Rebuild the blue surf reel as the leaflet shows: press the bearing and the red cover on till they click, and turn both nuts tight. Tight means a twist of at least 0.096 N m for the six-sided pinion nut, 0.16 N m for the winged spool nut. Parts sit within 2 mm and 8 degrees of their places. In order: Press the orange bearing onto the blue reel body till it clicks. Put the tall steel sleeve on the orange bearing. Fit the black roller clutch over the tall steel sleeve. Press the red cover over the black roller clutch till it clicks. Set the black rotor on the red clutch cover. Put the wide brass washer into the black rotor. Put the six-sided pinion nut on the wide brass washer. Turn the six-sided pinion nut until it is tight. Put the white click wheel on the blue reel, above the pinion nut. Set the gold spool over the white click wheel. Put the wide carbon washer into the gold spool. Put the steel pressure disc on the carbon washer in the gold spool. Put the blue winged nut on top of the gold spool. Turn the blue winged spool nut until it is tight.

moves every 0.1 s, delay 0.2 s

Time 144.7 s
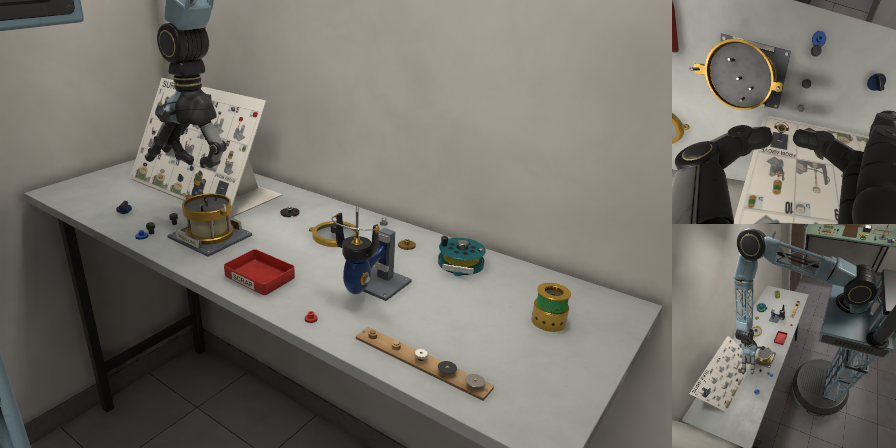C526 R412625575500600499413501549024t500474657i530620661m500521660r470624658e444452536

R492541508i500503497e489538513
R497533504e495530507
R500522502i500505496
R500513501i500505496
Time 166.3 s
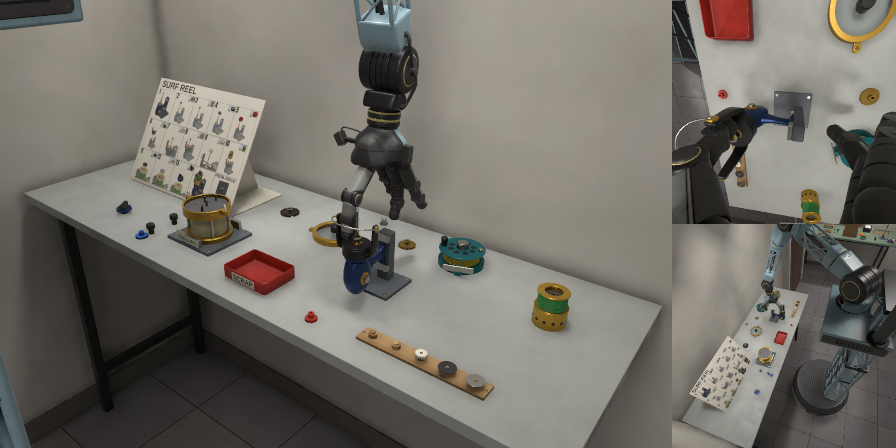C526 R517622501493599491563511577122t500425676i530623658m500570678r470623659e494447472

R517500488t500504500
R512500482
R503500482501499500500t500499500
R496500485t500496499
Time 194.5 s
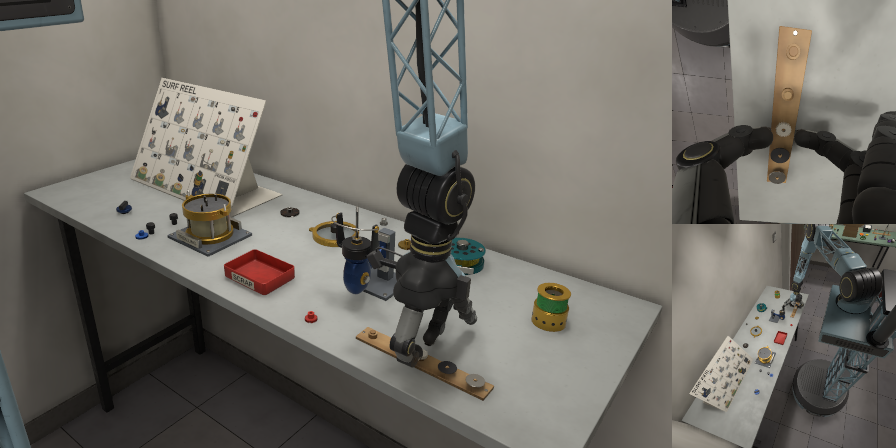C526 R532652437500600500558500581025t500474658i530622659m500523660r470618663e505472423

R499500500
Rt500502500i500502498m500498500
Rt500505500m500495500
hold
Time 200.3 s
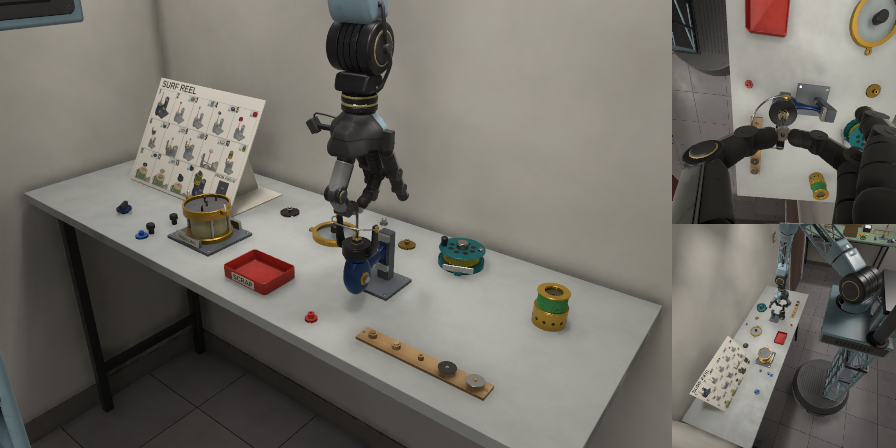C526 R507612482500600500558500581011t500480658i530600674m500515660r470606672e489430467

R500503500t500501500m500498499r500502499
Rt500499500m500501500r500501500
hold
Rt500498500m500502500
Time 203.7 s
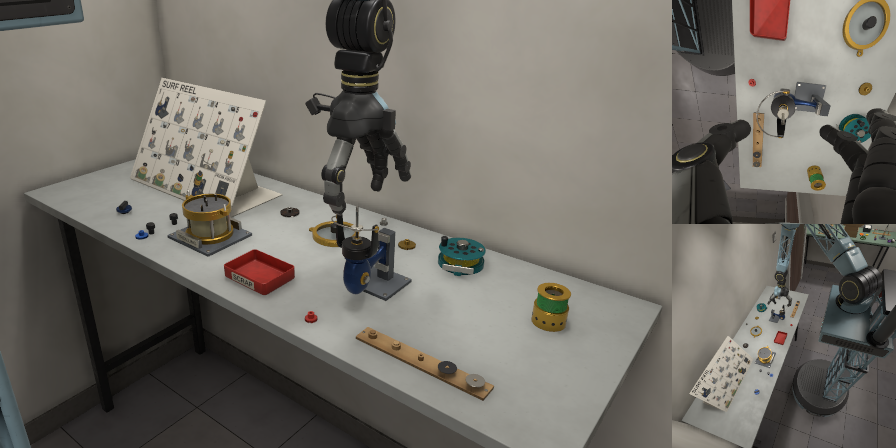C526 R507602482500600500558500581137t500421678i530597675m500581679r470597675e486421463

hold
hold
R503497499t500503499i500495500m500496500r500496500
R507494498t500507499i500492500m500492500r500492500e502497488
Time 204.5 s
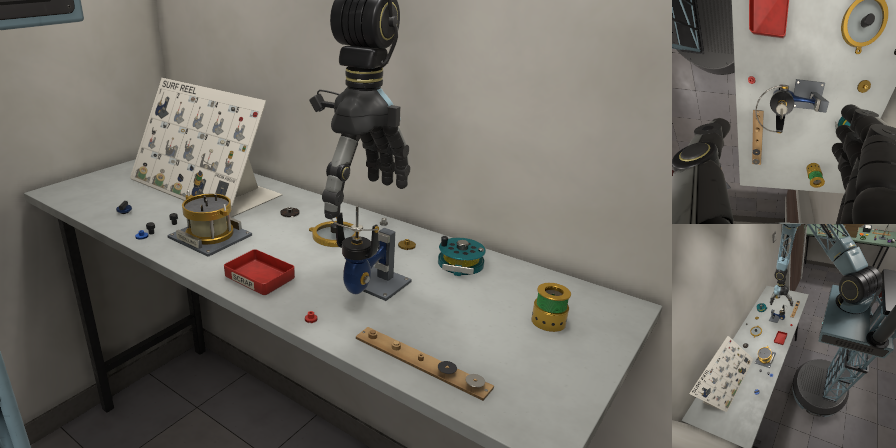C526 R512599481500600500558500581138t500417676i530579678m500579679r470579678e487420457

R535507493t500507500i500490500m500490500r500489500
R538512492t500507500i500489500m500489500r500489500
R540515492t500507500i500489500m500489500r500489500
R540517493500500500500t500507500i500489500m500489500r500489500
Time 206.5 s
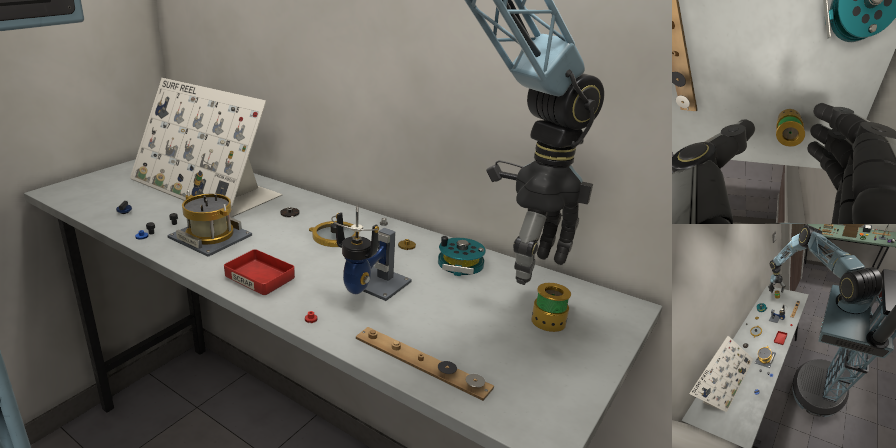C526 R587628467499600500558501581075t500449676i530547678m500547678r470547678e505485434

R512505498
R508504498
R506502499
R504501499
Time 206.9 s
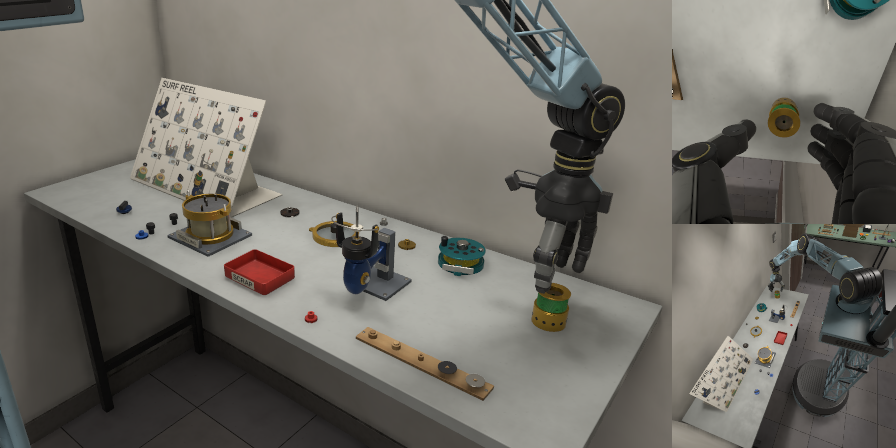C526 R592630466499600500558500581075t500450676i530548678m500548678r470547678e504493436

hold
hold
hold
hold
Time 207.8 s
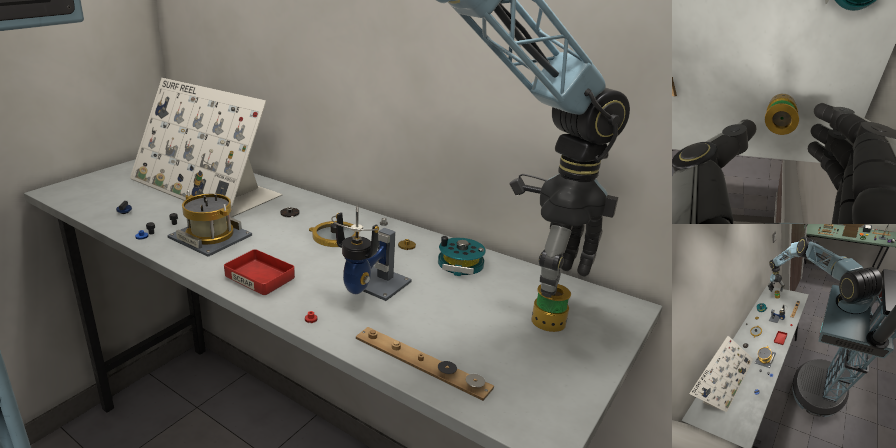C526 R593634465500600500558500581075t500450676i530548678m500548678r470547678e504498437

R499516500
R499510500
hold
R500501500
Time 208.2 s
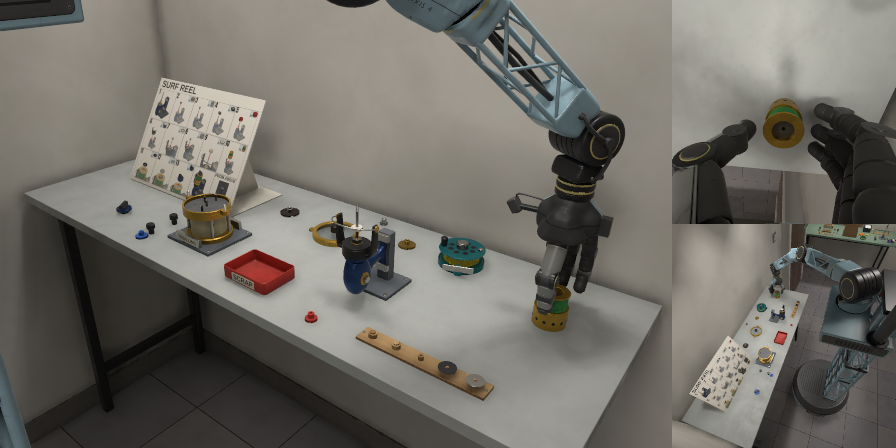C526 R593640465500600500558500581075t500450676i530548678m500548678r470547678e503505438

hold
Rt500502500i500498500m500498500r500498500
Rt500505500i500495500m500495500r500495500
hold
Rt500505500i500495500m500495500r500495500
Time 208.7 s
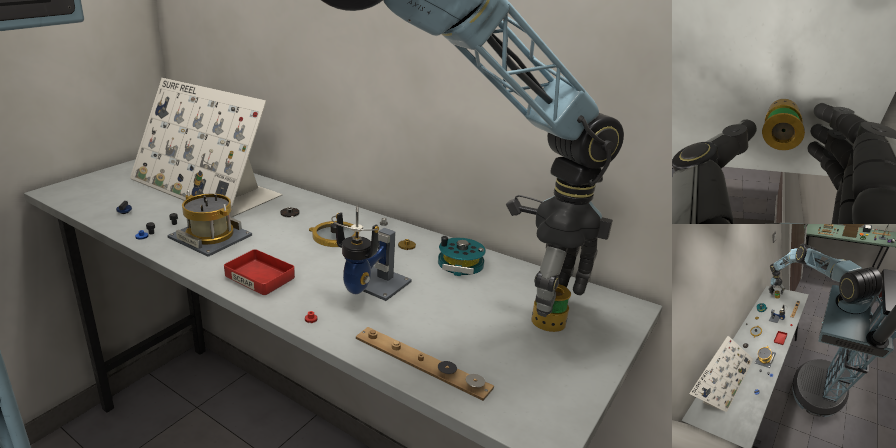C526 R593641465500600500558500581069t500452676i530545678m500545678r470545678e502505438

Rt500505500i500495500m500495500r500495500
Rt500505500i500495500m500495500r500495500
Rt500505500i500495500m500495500r500495500
Rt500505500i500495500m500495500r500495500
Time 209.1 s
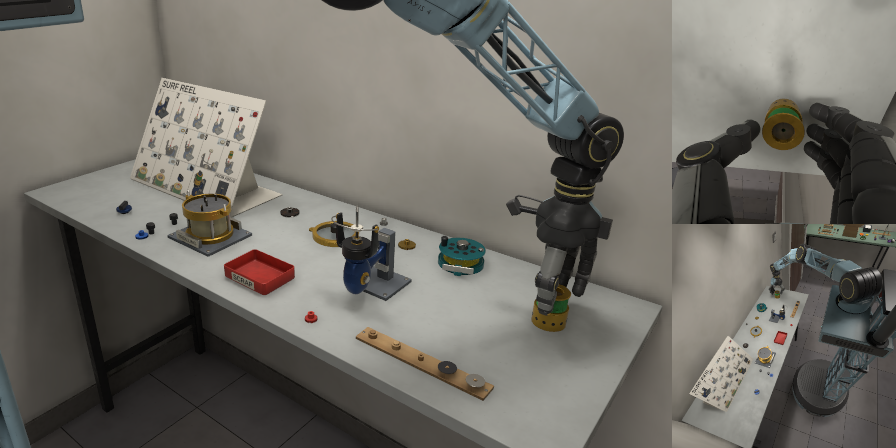C526 R593641465500600500558500581060t500457676i530540678m500540678r470540678e502505438

Rt500505500i500495500m500495500r500495500
Rt500505500i500495500m500495500r500495500
Rt500505500i500495500m500495500r500495500
Rt500499500i500495500m500500501r500495500
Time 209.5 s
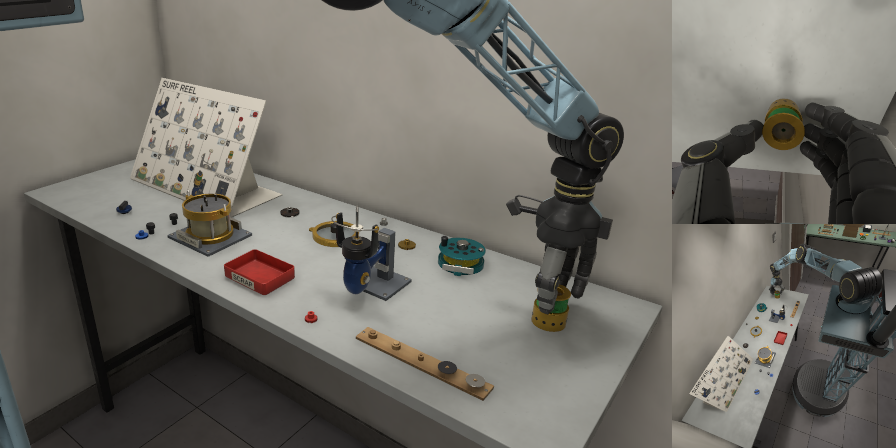C526 R593641465500600500558500581049t500462676i530534678m500534678r470534678e502505438

Rt500499500i500495500m500501500r500495500
Ri500495500r500495500
Ri500495500r500495500
Ri500495500r500495500
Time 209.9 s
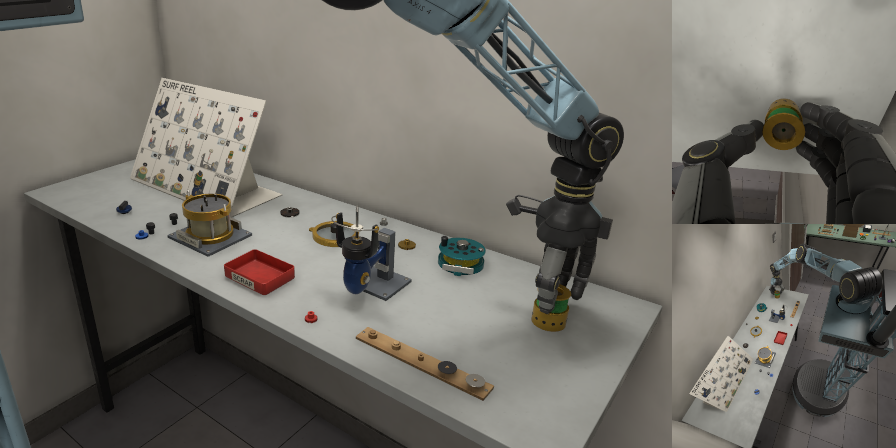C526 R593641465500600500558500581051t500461676i530528678m500535678r470528678e502505438

Ri500495500m500499500r500495500
Ri500495500r500495500
Ri500495500r500495500
Ri500495500r500495500
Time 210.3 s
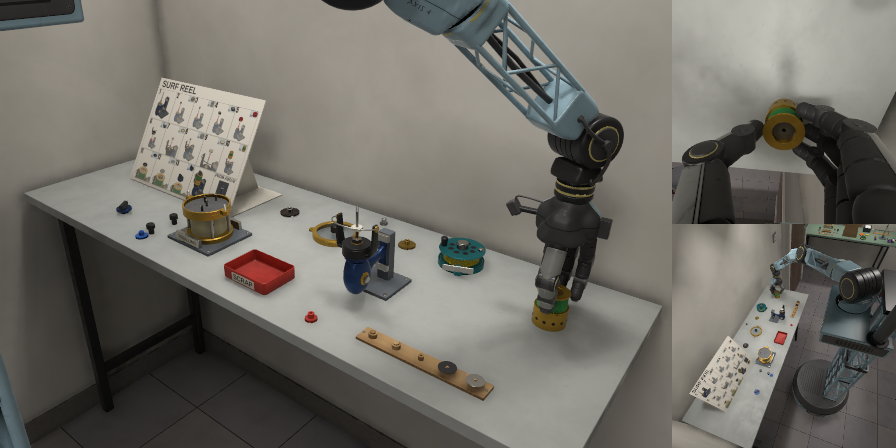C526 R593641465500600500558500581050t500461676i530523678m500535678r470523678e502505438

Ri500495500r500495500
Ri500495500r500495500
Ri500495500r500495500
Ri500500499r500494500
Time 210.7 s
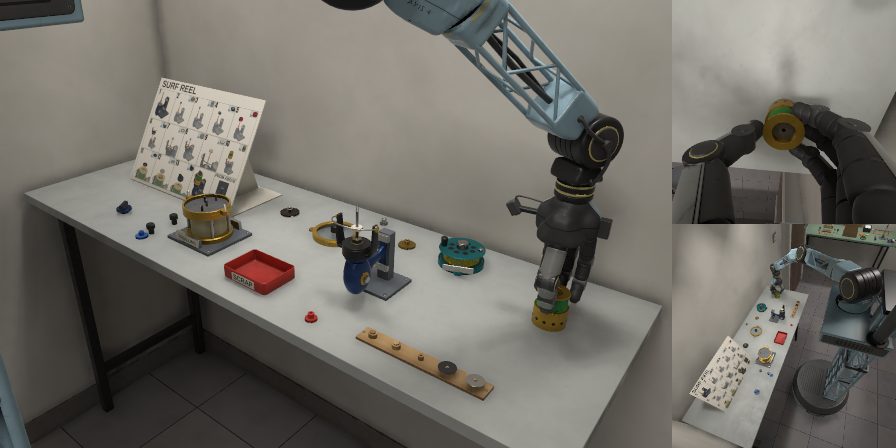C526 R593641465500600500558500581050t500461676i530518678m500535678r470517678e502505438

Ri500501500r500494500
Rr500494500
Rr500493499
Rt500504499i500498499m500498499r500498498
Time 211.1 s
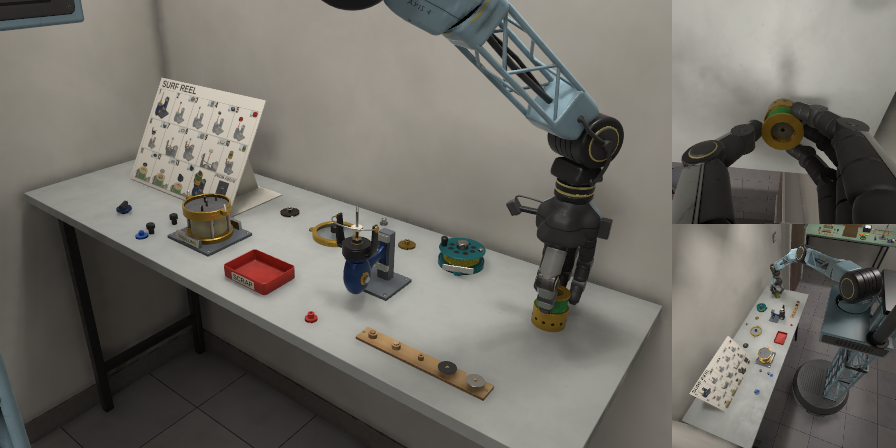C526 R593641465500600500558500581051t500460676i530517678m500535678r470513679e502505438

Rt500507498i500496498m500496499r500498498
Rt500510498i500494498m500496499
Rt500507499i500496499
Rt500505499m500498500
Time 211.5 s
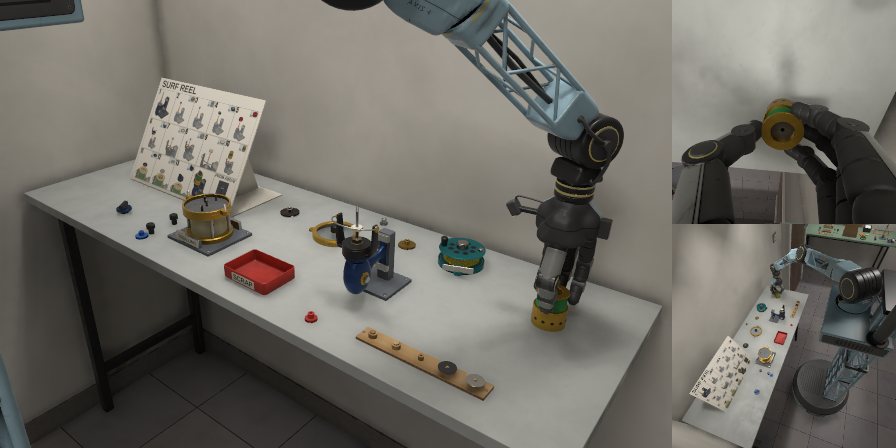C526 R593641465500600500558500581047t500462675i530517678m500533678r470511678e502505438

hold
hold
R498492500
R495484501
R488474503
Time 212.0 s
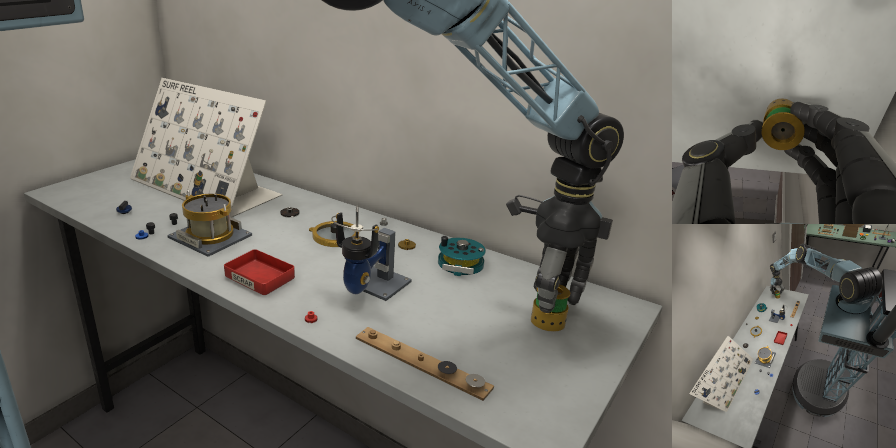C526 R593640465500600500558500581047t500463676i530517678m500533678r470511678e503504438

R478469505i500495498
R468466506m500497499
R461468507t500506499r500497499e501438491
R456468509t500507499i500494498m500496499e497439493
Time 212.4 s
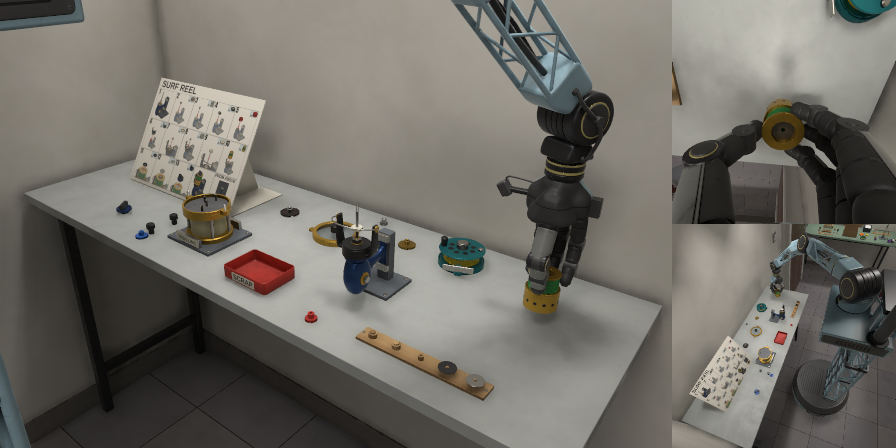C526 R583627467501600500558500581047t500463676i530517678m500533678r470511678e505482434

R452465511e494439496
R449463511501500501500e491438500
R447461511
R446461511
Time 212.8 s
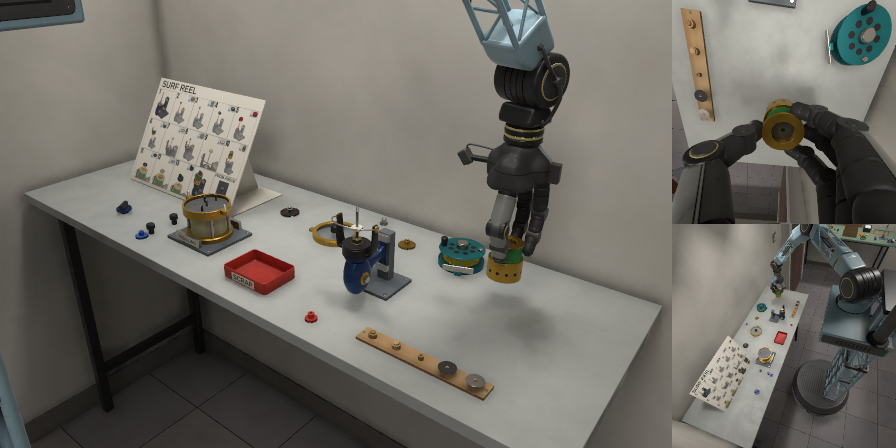C526 R566615471501600500558499581046t500463676i530517678m500533678r470511678e503457433

R445461512501500502500
R445461512
R446461511
R446464512
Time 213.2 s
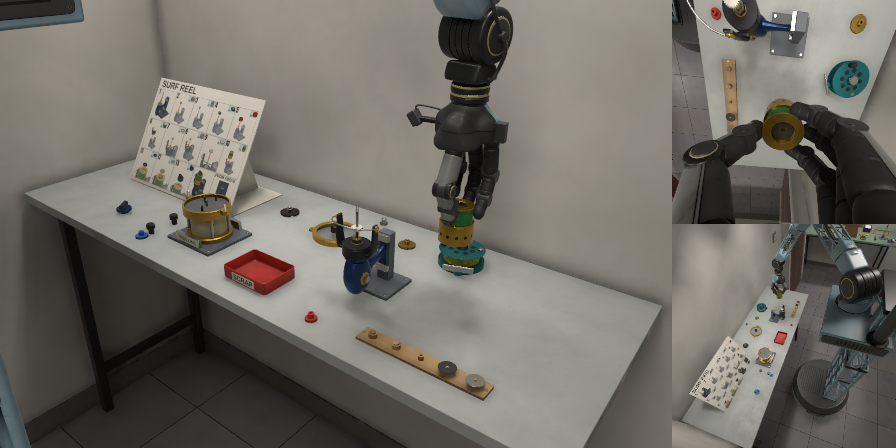C526 R544600475501600502558498581046t500463676i530517678m500533678r470511678e495432437

R445469512501500502500
R446477512e479465510
R451487510e484476513
R460496509501500501500
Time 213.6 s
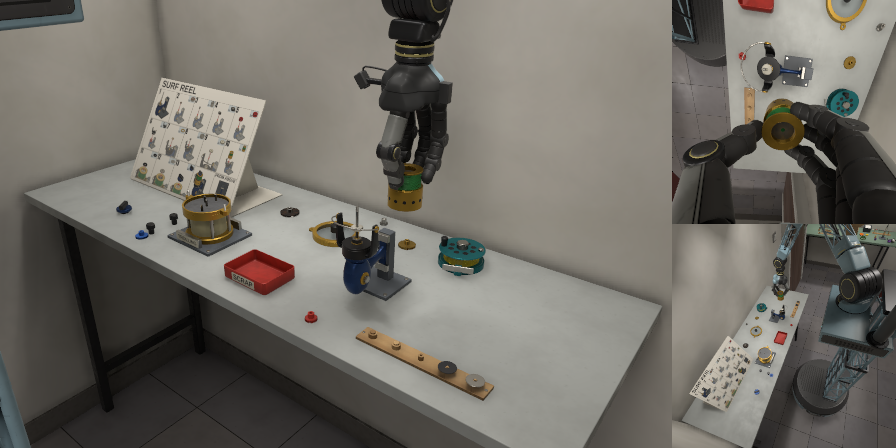C526 R520587480500600503558497581046t500463676i530516678m500533678r470511678e486414443

R471500508
R480501505
R488500502
R493500501
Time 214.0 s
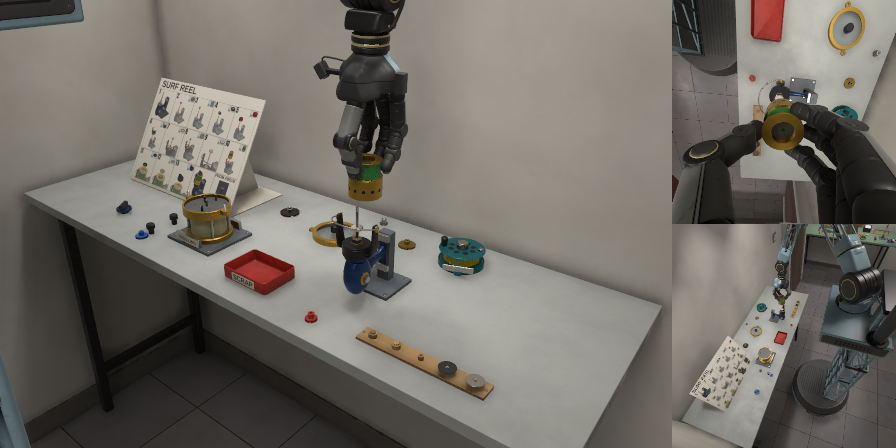C526 R509586482500600504558497581046t500463676i530516678m500533678r470511678e482409449

hold
hold
hold
hold
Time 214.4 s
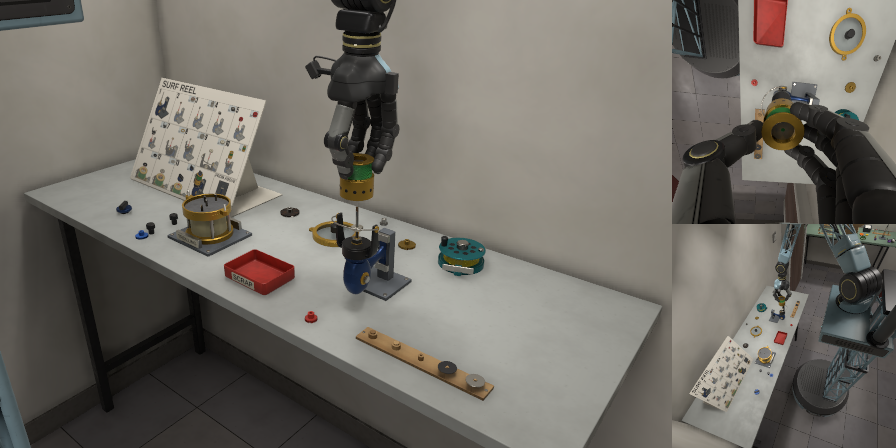C526 R507587482499600504558497581046t500463676i530516678m500533678r470511678e481409450

hold
R499507499
R499516498
R499525499
R500527500
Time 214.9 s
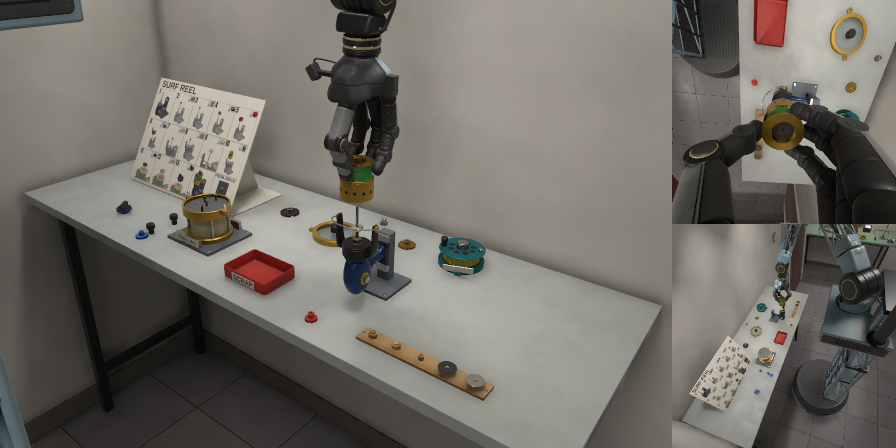C526 R507590482499600504558497581046t500463676i530516678m500533678r470511678e483411451

R500525500500500499500
R499521500
R499515500
R500509500
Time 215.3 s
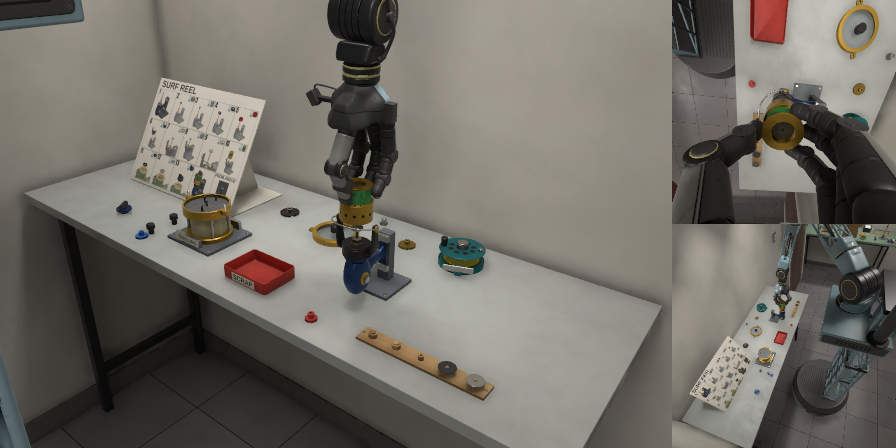C526 R507600482500600504558497581046t500463676i530516678m500533678r470511678e487420456

hold
hold
hold
Rm500495499r500499500
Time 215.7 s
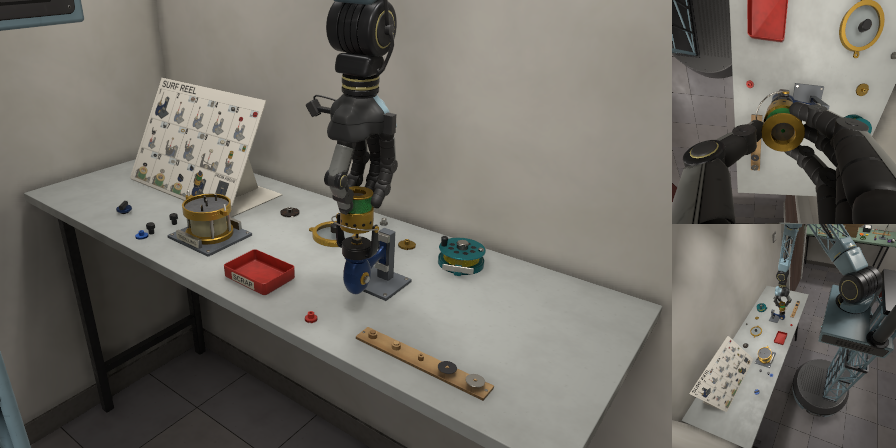C526 R507602482500600504558497581046t500463676i530516678m500533678r470511678e487422458

hold
hold
R499506500
R499511500
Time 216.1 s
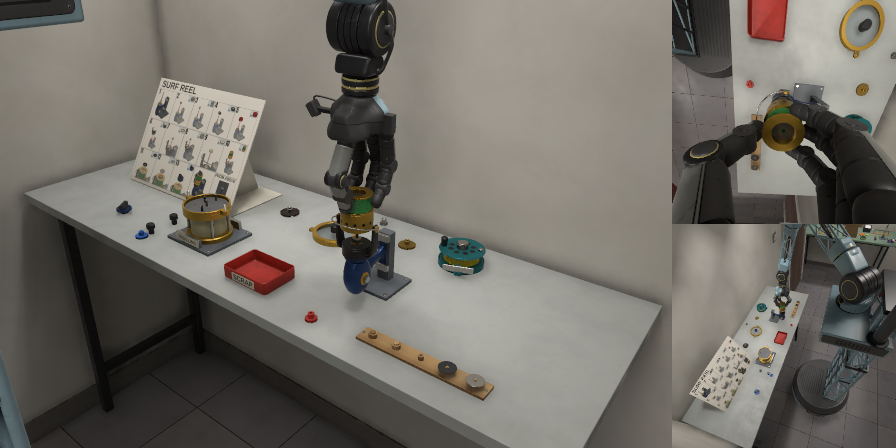C526 R507602482500600504558497581046t500463676i530516678m500533678r470511678e487421458

R499515500
R499514500t500507499i500494498m500494499r500497499
R499510500
R499506500t500505499i500496499m500496499r500498500
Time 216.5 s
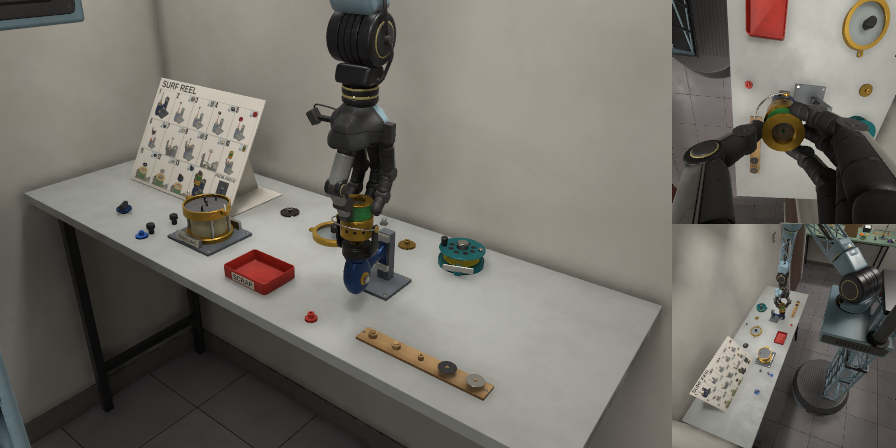C526 R507608482500600504558497581046t500463676i530516678m500533678r470511678e489426460

Rt500502500i500499500m500498500r500499500
Rt500499500i500501500m500501500r500501500
hold
Rt500499500i500501500m500501500r500501500
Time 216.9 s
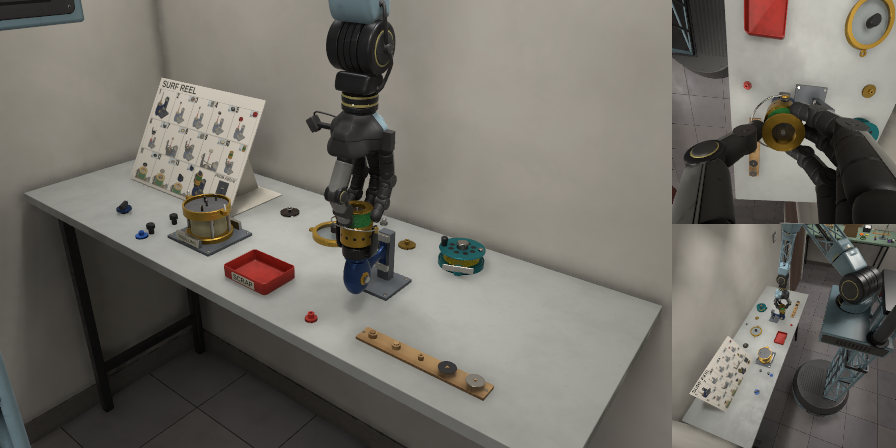C526 R507609482500600504558497581047t500463676i530516678m500534678r470512679e490427461

Rt500498500i500501500m500501500r500502500
R500500500t500495500i500503500m500503500r500504500
Rt500491500i500510500m500507500r500510500
Rt500486500i500519499m500510500r500517499
Rt500481500i500522500m500511500r500525498
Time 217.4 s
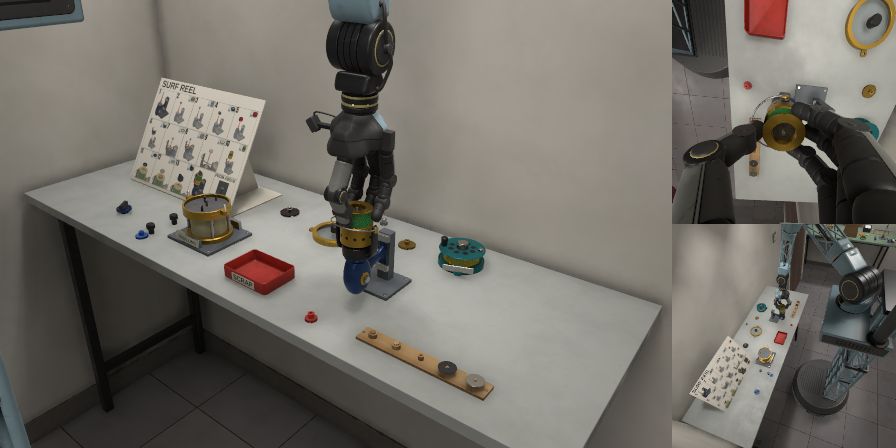C526 R507609482500600504558497581051t500462676i530519678m500536678r470515679e490427461

Rt500477499i500519500m500510500r500521499
Rt500476499i500511500m500505500r500515500
Rt500476499
Rt500476500i500501500m500499500
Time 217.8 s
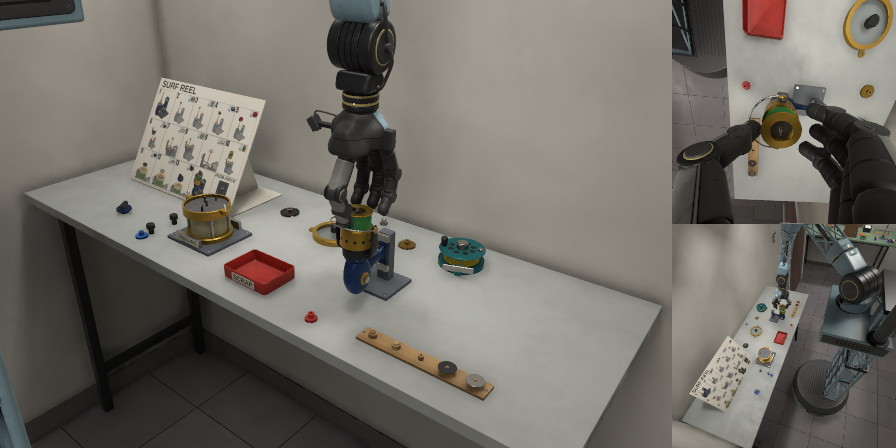C526 R508609483500600504558497581071t500454674i530543678m500549678r470541678e490427461

Rt500476500m500498500r500502500
R500501499501500500500t500501501m500497500
Rt500512501m500497500
Rt500515501m500497500
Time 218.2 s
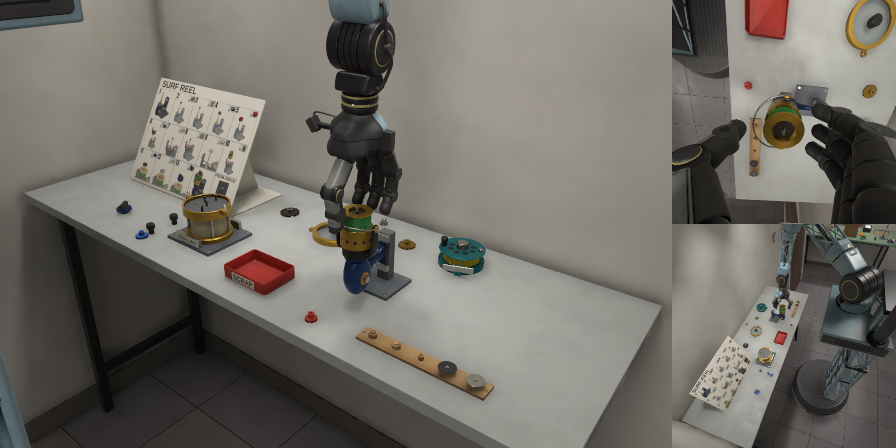C526 R507609482500600504558497581091t500433675i530544678m500547678r470544678e490428461

Rt500511500
Rt500508500
hold
Rt500504500
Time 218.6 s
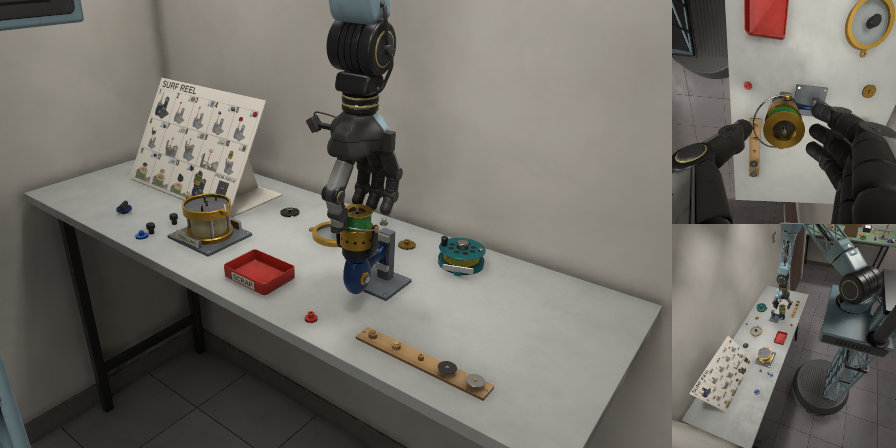C526 R507609482500600504558497581074t500447676i530544678m500545678r470545678e490428460

Rt500504500
hold
R500496501t500504500
R500490501
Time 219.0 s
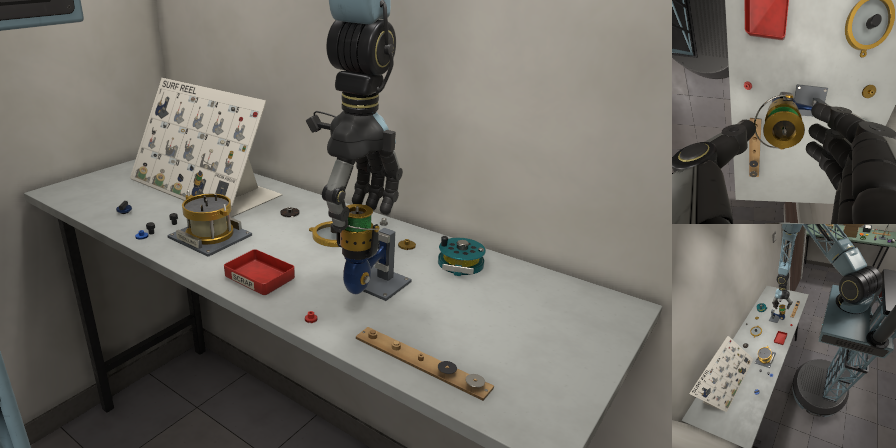C526 R507609482500600504558497581072t500449676i530544678m500545678r470545678e490428460

R500485500t500504500
R500483500t500501500
R499486500
R500491500t500501500
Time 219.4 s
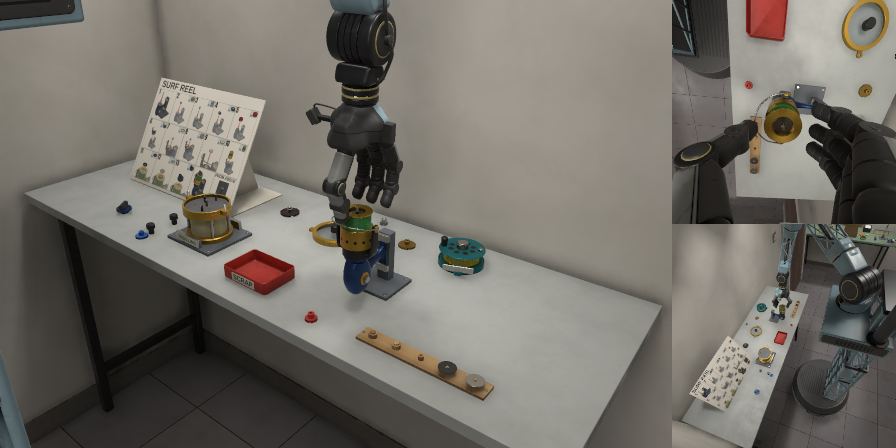C526 R507604482500600504558497581069t500453676i530544678m500545678r470545678e488423458

R500495500
hold
hold
hold
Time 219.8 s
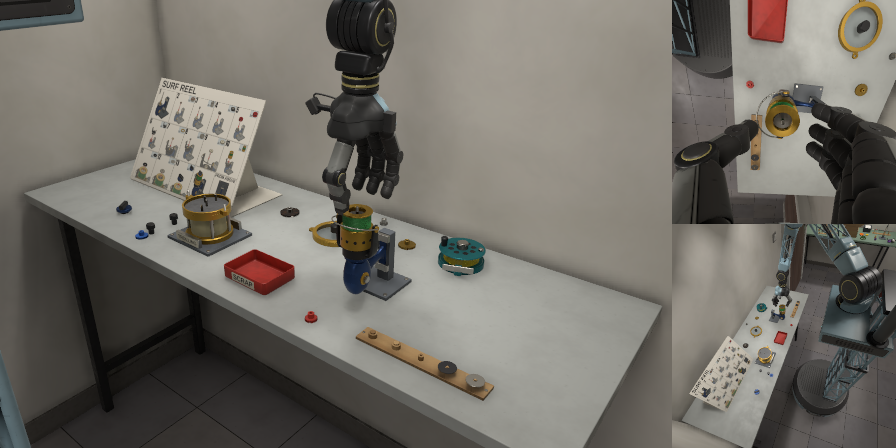C526 R507601482500600504558497581068t500453676i530544678m500545678r470545678e487421457

hold
Rt500497501i500506501m500503501r500506501
Rt500485504i500524502m500515503r500526502
Rt500473504i500548497m500531503r500551496
Rt500464501i500559488m500539499r500568481
Rt500468497i500553479m500531496r500546484
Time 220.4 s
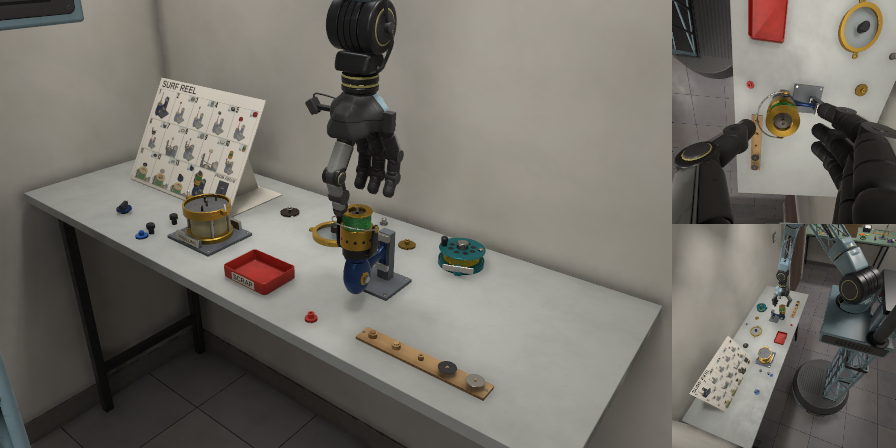C526 R507601482500600504558497581096t500440679i530568680m500560681r470570680e487421457

Ri500533482r500524486
Rt500489497i500517487r500512490
Ri500507494m500502500
Ri500503497m500499500
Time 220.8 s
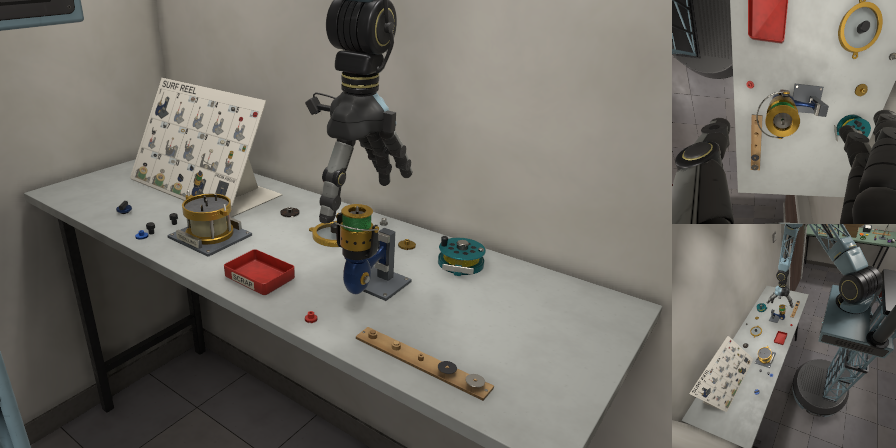C526 R507601482500600504558497581152t500410677i530621660m500590678r470618662e487421457

R500499499t500503499m500495500r500503498
R501497498t500507500m500491500
R502495497t500509500m500490500
R503494496t500510500m500490500
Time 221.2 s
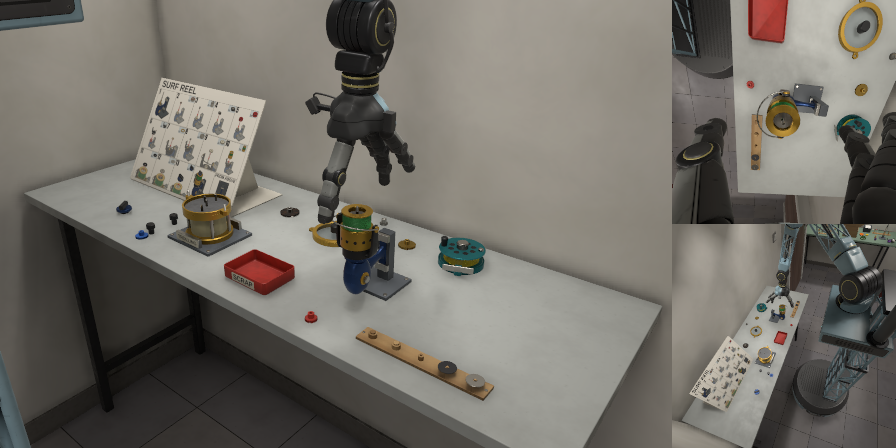C526 R507601482500600504558497581147t500413676i530624657m500583678r470625656e487420456

R504493494t500509499m500490500
R506493492t500508499m500490500
R507495489t500507499m500489500
R509497487t500506500m500489500
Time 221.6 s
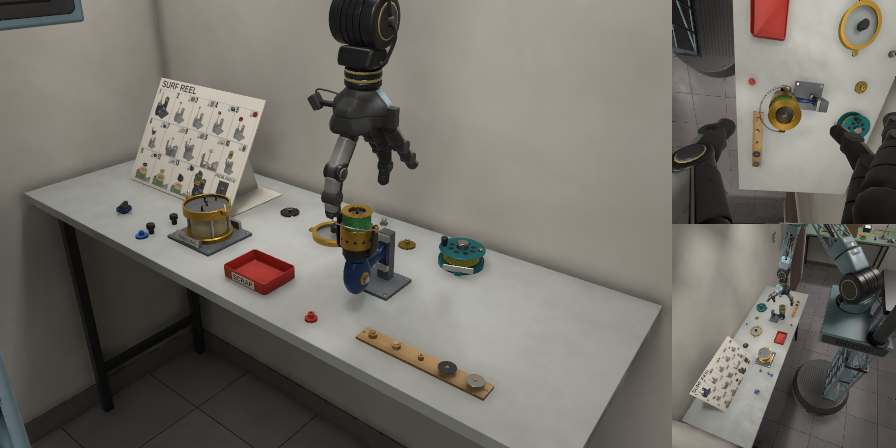C526 R509598479500600504558497581126t500423676i530624657m500572678r470625657e487419453

R510500485t500507500m500489500
R511502483t500508500m500489500
R511506482t500509500m500489500
R512509482t500509500m500488500
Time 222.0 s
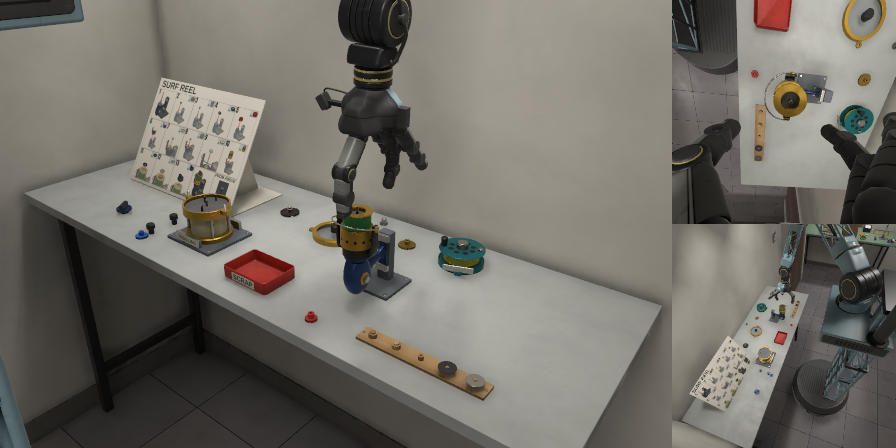C526 R513598473500600504558497581102t500432676i530624657m500557678r470625657e488419446

R512513482t500509500m500488495
R512515482t500509500m500488490
R511517481499500500500t500509500m500489486
R511518482t500509500m500490487
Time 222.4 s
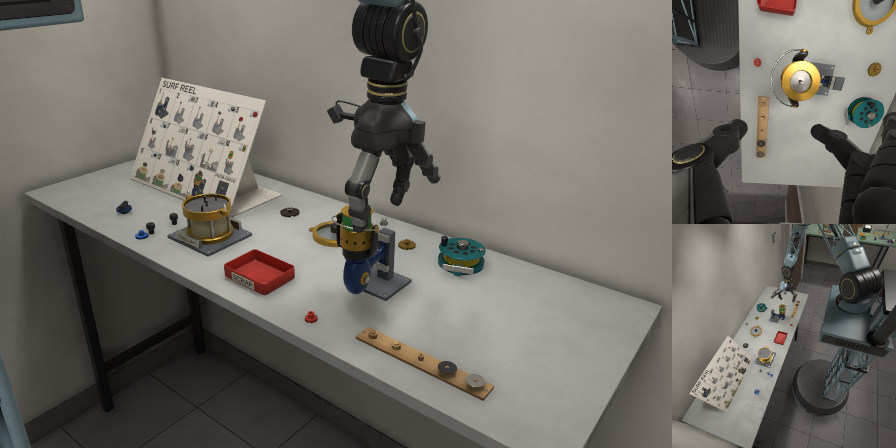C526 R518603466500600504558497581079t500440676i530624657m500543673r470625657e492424439

R511518483t500509499m500491492
R511518484t500510494m500497496
R511519484t500511490m500498499
R511519483499500499500t500511485m500496499
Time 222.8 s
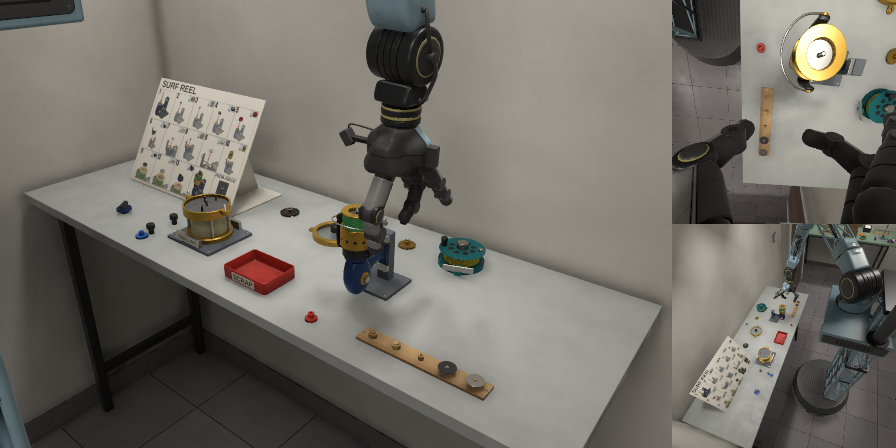C526 R522610459499600503558498581057t500451675i530624657m500532661r470625657e495431434

R511519483t500510487e507519488
R511518484t500510491e506518486
R510518483t500508496
R511518484t500496505i500499501m500497499r500499501
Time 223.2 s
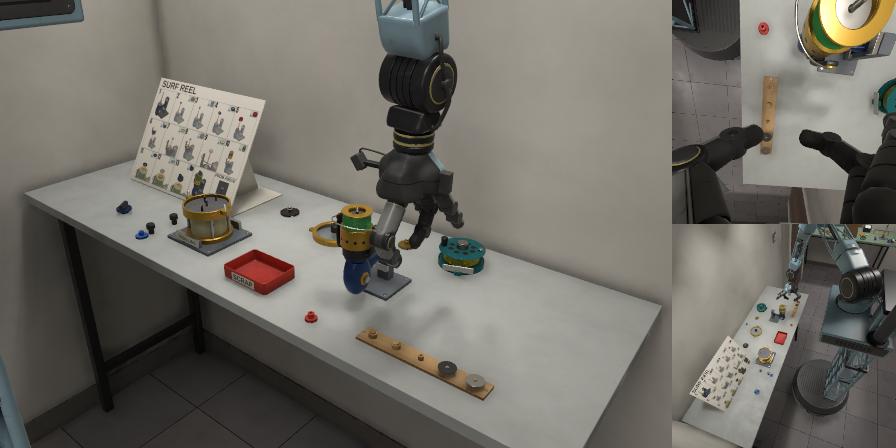C526 R528619451500600502558498581038t500466658i530624657m500528660r470625657e498439428

R511519484t500496505i500495504m500494498r500496503
R511519483t500497500i500501500m500500501r500500499
R511519483499500500500t500503497m500502501r500501499
R510518484
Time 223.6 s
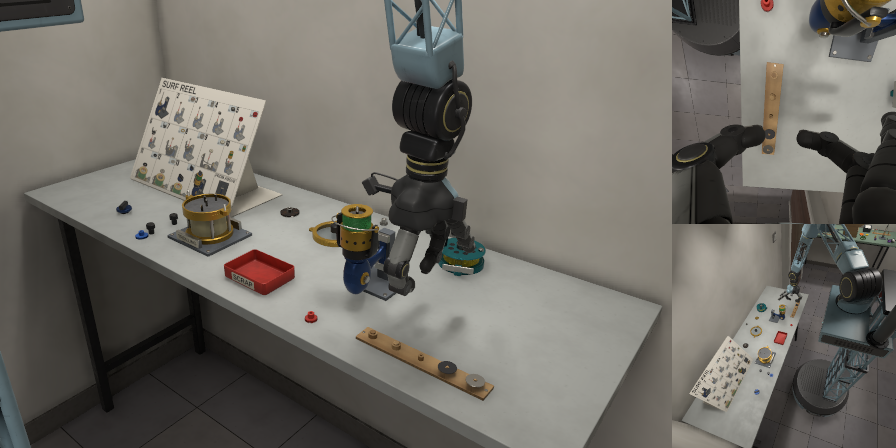C526 R532627445500600502558498581038t500464660i530623658m500525659r470622658e500448422

R510517486
R509516485t500504499
R508515486t500503499i500499501m500498499
R508514488t500504498i500496503m500495498r500496503
